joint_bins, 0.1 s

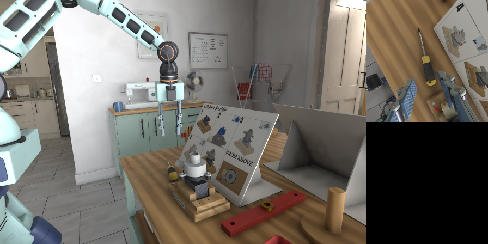R joints -24 35 -32 100 38 54 75, 541 56 195, 4 20 -98, 98 -20 0, 44. Torso joints 369. Base. Camera 287 -657 374, 39 90 -20, 91 -40 -4

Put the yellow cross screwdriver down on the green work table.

done
